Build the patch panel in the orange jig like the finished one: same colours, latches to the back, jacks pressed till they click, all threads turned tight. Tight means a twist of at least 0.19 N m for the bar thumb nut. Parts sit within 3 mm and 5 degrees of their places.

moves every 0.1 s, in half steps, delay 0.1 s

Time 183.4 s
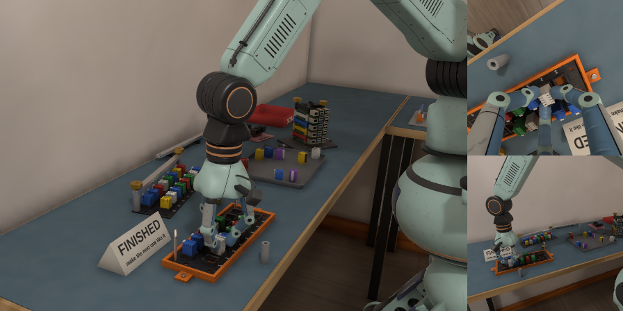C520 R499609442500600501400500492017t500483646i514508646m486508646e549483474

Rt500507497i492496497m508495496
R500506500
hold
hold
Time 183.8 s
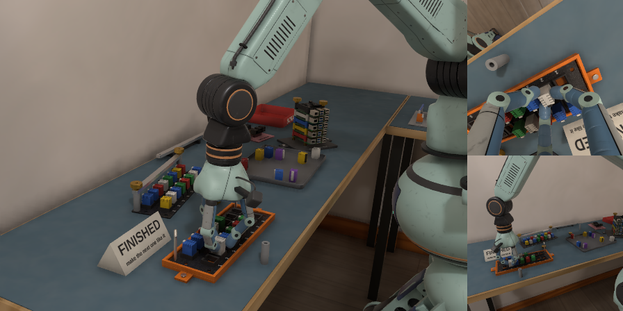C520 R499610442500600500400500492017t500483646i514508646m486508646e549484474

R500504500t500504498i496498498m504497498
R500502500t500499500i499500500m501500500
Rt500498500i502501500m498501500
R500498500t500497500i503501500m498502500
R500484500i502501500m498501500
R500468500
R500470498m499501500
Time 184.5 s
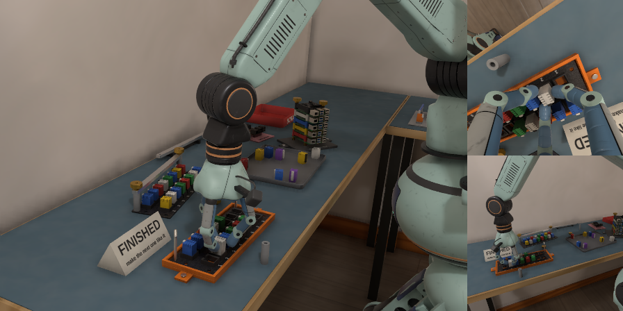C520 R499608442500600501400500492023t500480646i517509646m483509646e550483475

R501482496t500505500i497499501m504498500
hold
hold
R500502500498500500500t500505500i495498500m504498500
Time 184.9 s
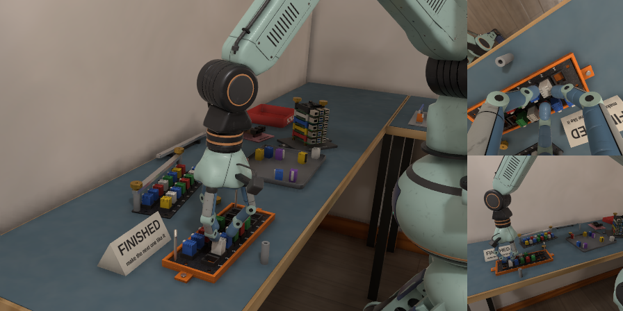C520 R499604441500600501400500492019t500483646i516509647m485508646e551481475

Ri495497500m504498500
Rt500505500i495497500m504498500
Rt500505500i495497500m504498500
R500502500t500505500i495497500m504498500
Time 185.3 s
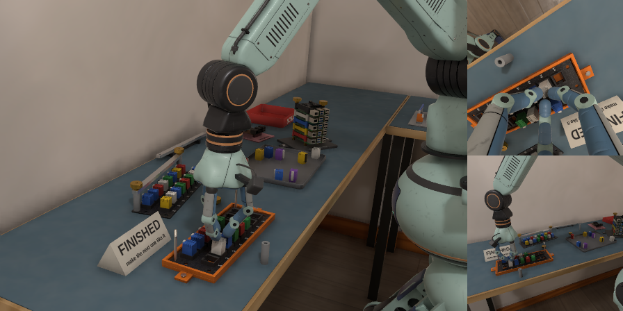C520 R499604441500600500400500492009t500488646i511506647m489506647e551481475

R500506500t500505500i495497500m504498500
R500516500t500505500i495497499m504497500
R500524500t500501499i497498498m502499499
R500528502t500504498i494496497m506497497
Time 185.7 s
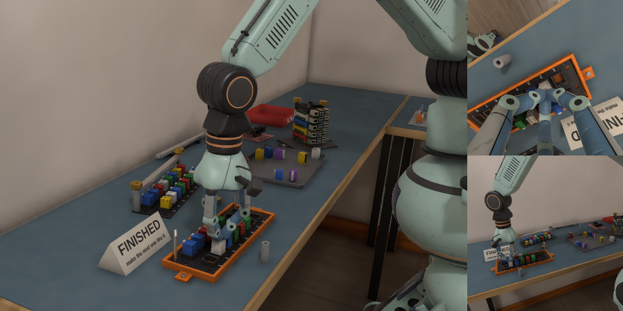C520 R499605441500600500400500492000t500493647i506504647m493504647e551481475

R500528502t500514492i483490489m517490489
Rt500523486i472484478m527484479
Rt500527482i468481471m531482472
R500522502
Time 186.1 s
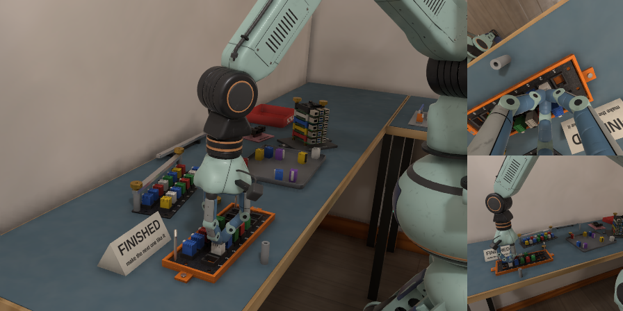C520 R499606441500600499400499492000t500494646i505503646m494503646e550482475

hold
R500516502t500524483i469482472m529483473
R500490502t500516489i478487482m521488483
R503458510502498500500t500498497i498498495m502499495
R510438544502490500500t500485500i512506500m488507500
R520442584500484500500t500485501i514508501m487508501
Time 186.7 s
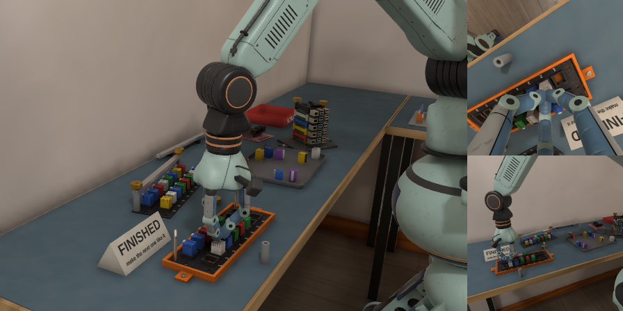C520 R499603442500600500400500491000t500493645i505503646m494503645e552480476

R524466613500482500500
R527490623500480500500
R526500625502480498500
R528500627502480498500
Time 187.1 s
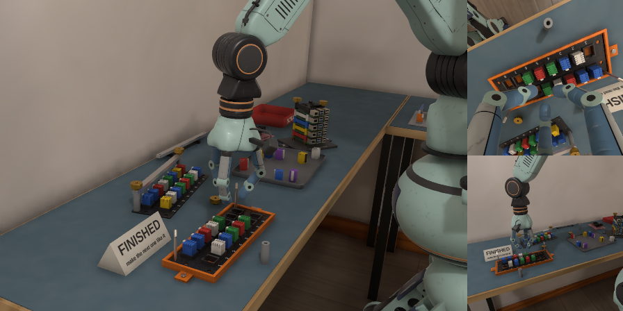C520 R504595463500600499402499478026t500479646i518511647m482511646e558469489

R528500627502480500500
R528500625502480500500
R528500627502480500500
R526500625502480500500
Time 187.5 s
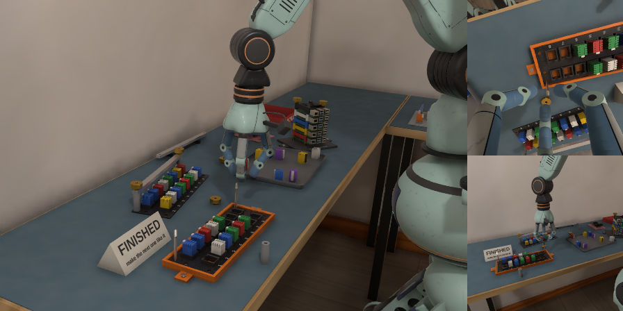C520 R510595491500600499407499463028t500478646i519511647m481511646e563464502

R526500627502480498500
R528502627502480498500
R528500627502480500500
R528500627502480500500
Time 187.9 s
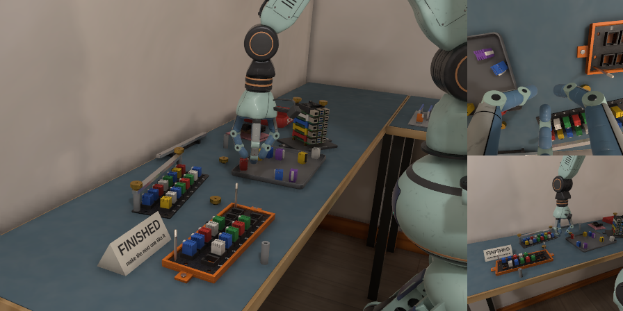C520 R516595518500600499414500450028t500478646i519511647m481511646e567462514

R528500629502480498500
R526500627502480498500
R526500625502480500500
R527502623504480501500
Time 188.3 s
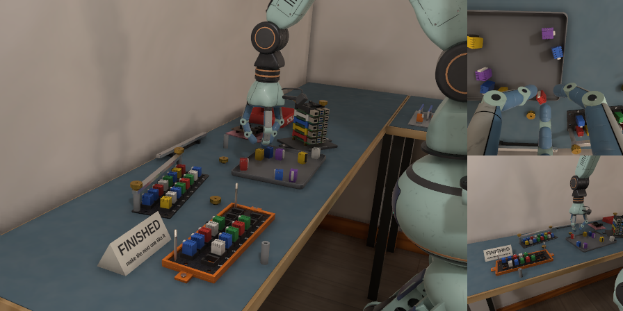C520 R523595546500600499422499437028t500478646i519511647m481511646e570463525

R524512611504482501500
R519524590502486498500
R511536560502488498500
R505540535502492500500
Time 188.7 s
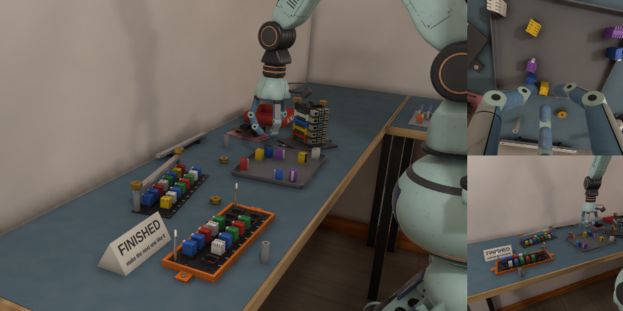C520 R528597569500600499431499427028t500478646i519511647m481511646e571466536

R502526514502496500500
hold
hold
R500500500500500500500
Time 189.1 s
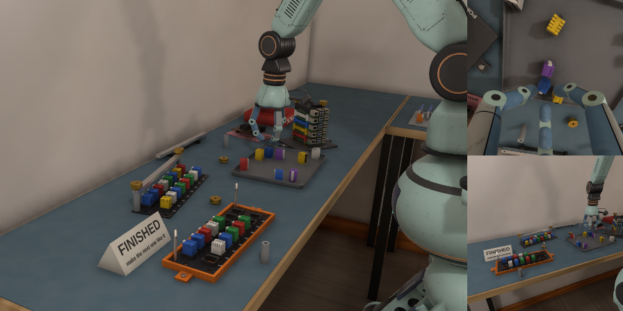C520 R529603574500600500434500425028t500478646i519511647m481511646e568470540

R500502500
hold
R500502500
R500512500
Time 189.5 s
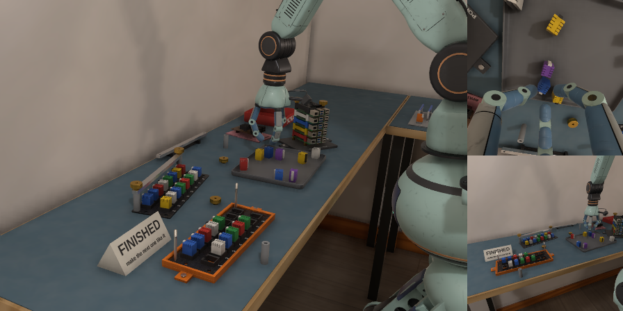C520 R529603574500600500434500425028t500478646i519511647m481511646e568470540

R500524500
R500530500
R500528502
R500524500500502500500
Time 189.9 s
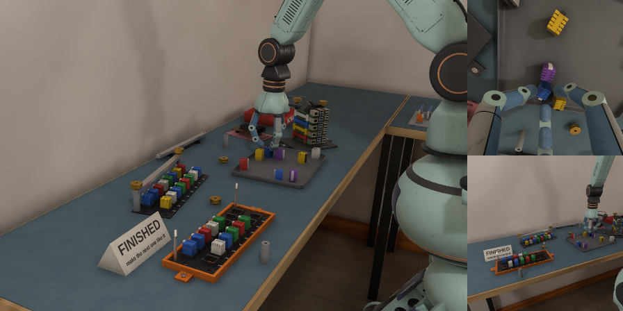C520 R529608574500600500434500425028t500478646i519511647m481511646e566473542

R500516500t500505500i495497500m504498500
R500508500
Rt500505500m504498500
Rt500505500i495497500m504497500
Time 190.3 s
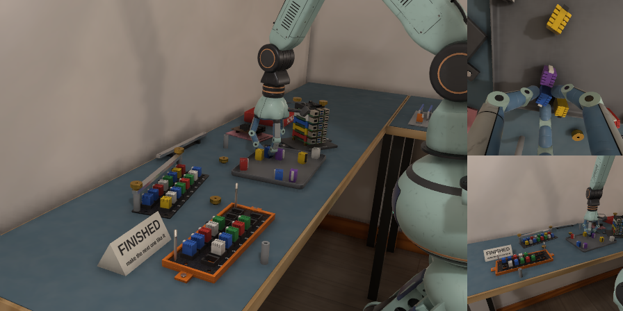C520 R529611574500600500434500425021t500482647i516509647m484510647e565475543

Rt500502499i497498498m502498499
Rt500504498i493496496m506496497
R500496500t500507496i489494494m510494494
R500476500i490494495m510495495
R500452498
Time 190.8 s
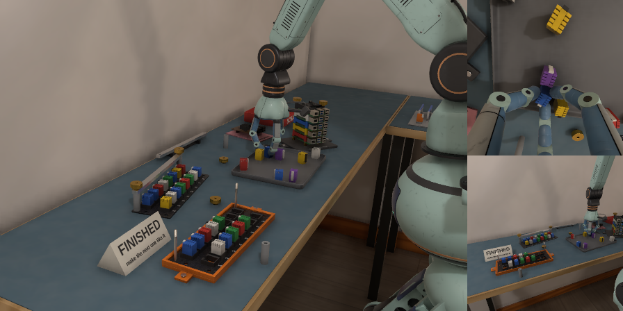C520 R529611574500600500434500425018t500483646i514508646m485508646e565475543

R498430488500498500500
R492420471500496500500
R483434437500494500500
R473460405500492500500
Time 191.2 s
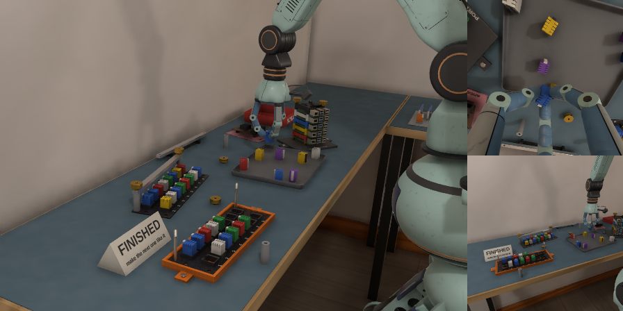C520 R528597571500600500435500424017t500484646i514508646m485508646e571466537

R468482388500490500500
R468496384498492500500
R468500384498492500500
R468500384498492500500
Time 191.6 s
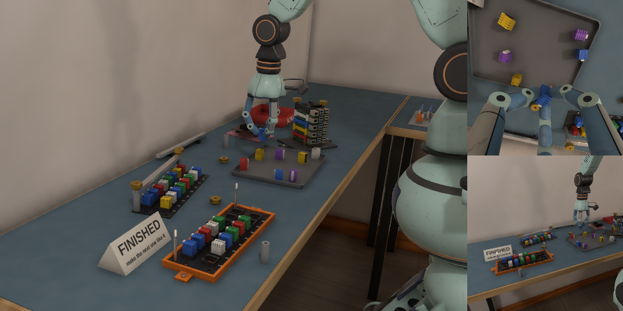C520 R522591548500600501439501420017t500484646i514508646m485508646e572461525

R470500385498492500500
R469500382498492500500
R468502384498492500500
R468502384498492500500
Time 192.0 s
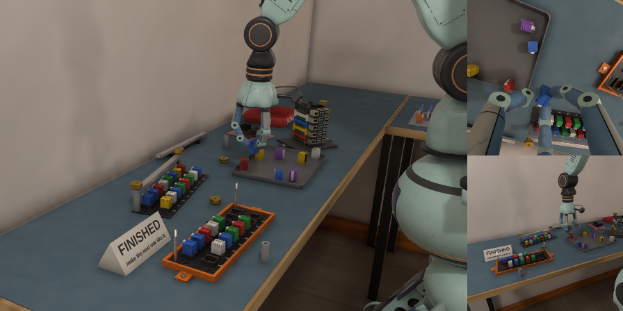C520 R515591523500600501445501417017t500484646i514508646m485508646e569461515

R470500385498492500500
R469500382498490500500
R468500384498490500500
R468502384498492502500
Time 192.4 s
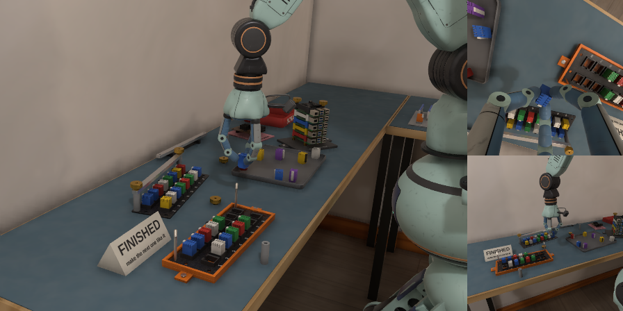C520 R508591498501600501450501413017t500484646i514508646m485508646e565463505

R470506387498492502500
R473514395498492500500
R482538429498494500500
R489562464
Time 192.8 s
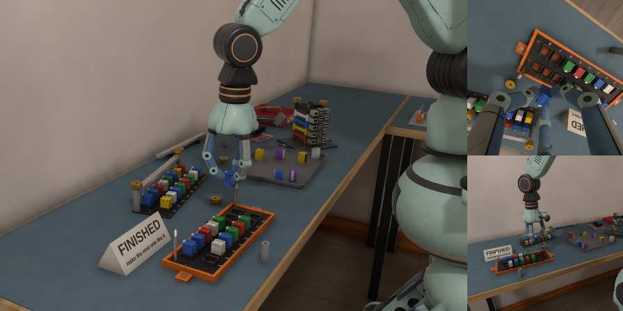C520 R502593474500600501456501410017t500484646i514508646m485508646e559468494

R495564489
R498550500
R500528502
hold
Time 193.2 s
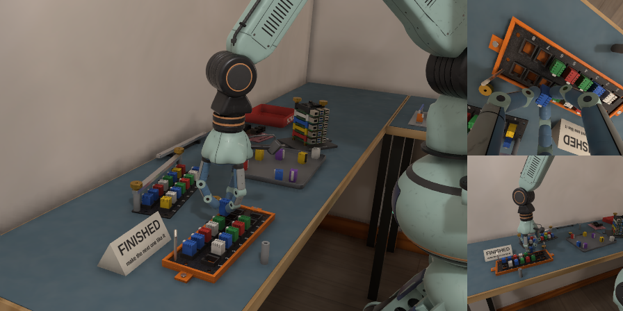C520 R500605469500600500457501410017t500484646i514508646m485508646e552475490

R500500500
hold
hold
R502504500500498500500
R502508500
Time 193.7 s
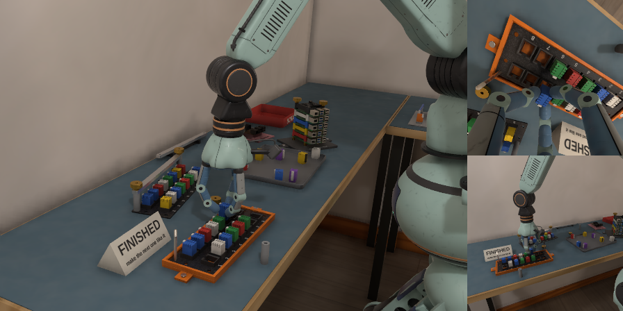C520 R500606469500600500457500410017t500484646i514508646m485508646e551476490

R502512500i491495496
R500514500
R500514500
R500512500
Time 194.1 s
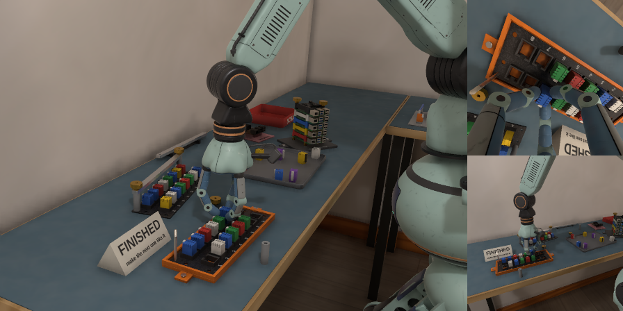C520 R501609469500600500458500409017t500484646i514508646m485509646e550477489

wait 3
Rt500503499i495497498m505498498
R500504500t500499500i499500500m501500500
R500502500t500498500i502501500m498501500
R500498500t500497500i503502500m497501500
R502484500m498501500
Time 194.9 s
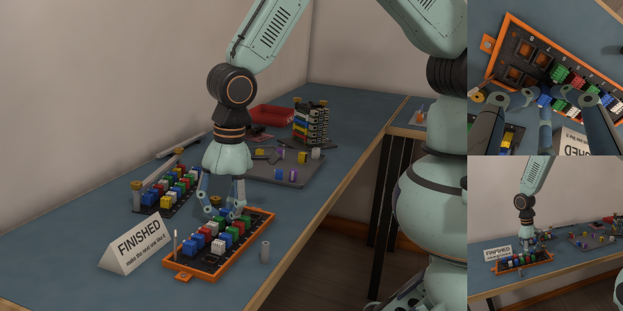C520 R501609469500600500458500409020t500483646i516509647m484510646e550478489

R500470500
R500472502t500498500i501501500
R500482502t500504501i495497500m504498500
R500494502t500504501i495497500
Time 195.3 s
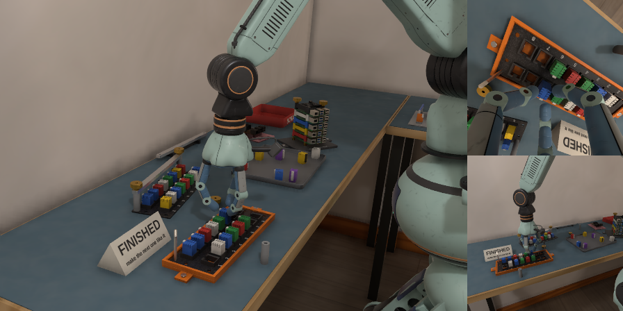C520 R501605469500600500458500409024t500481646i518511647m482510646e552475490

R500500500500502500500m504498500
R500502500t500505500i495497500m504497500
Rt500506500i495497500m504497500
Rt500506500i495497500m504497500
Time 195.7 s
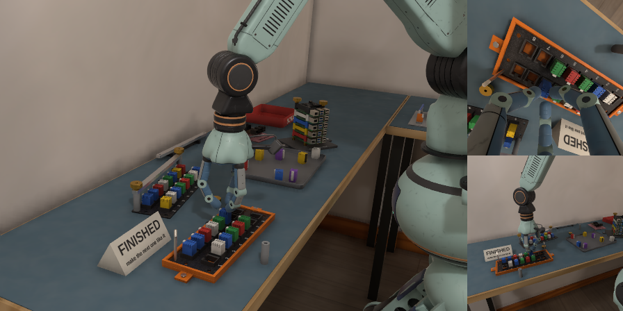C520 R501604469500600500457500410014t500485647i513508647m487508647e553474490

Rt500506500i495497500m504498500
R500502500t500506500i495497500m504498500
R500506500i495497500m505498500
R500516500i496497499m505497500
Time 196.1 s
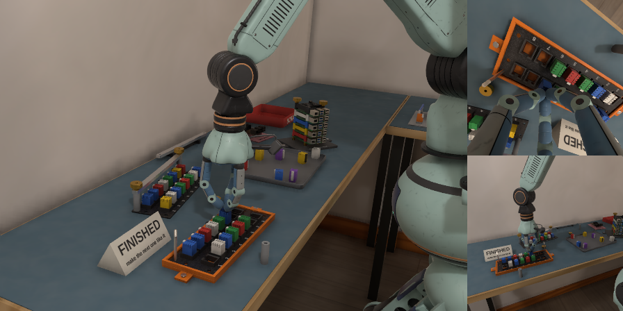C520 R501604469500600500457500410002t500493647i507505647m491505647e552475490

R500524500t500503499m502499499
R500530500t500508496i490494494m507496495
R500530500
Rt500510495m508496495
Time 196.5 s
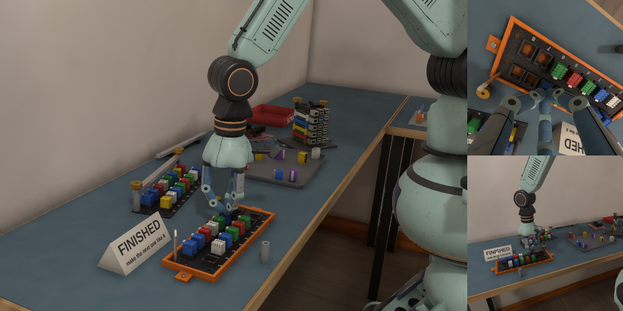C520 R501606469500600500457500410000t500492648i505503647m492504647e551476490

R498524500t500510495i491494495m509495495
Rt500511494i490493494m510495494
Ri489493493m511494494
R498518500
R498492500t500505496i494496496m506497496
R501464506t500494498i506503499m496503499
